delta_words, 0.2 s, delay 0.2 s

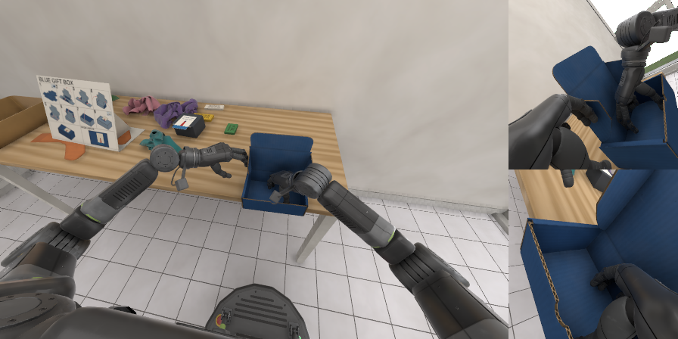R 86 541 358, 0 100 1, -48 -1 88, 79, tips 15 0 124, 23 93 126, 6 95 125, -10 41 65, -22 39 59. L -62 431 390, 48 85 20, -79 52 -32, 58, tips 15 -9 124, 23 -81 125, 6 -84 125, -10 -40 66, -22 -39 59. Base. Head 10 45. Camera 1358, -1 74 67, 100 1 0

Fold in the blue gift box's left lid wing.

R right 3 down 14 near 3 tipaway 0 close 1t500501500i500500500m500499501r500500499l500500500 L right 47 near 8 ccw 17 open 3i502494500m500500500r500500500l500500499 B500500500 E499500
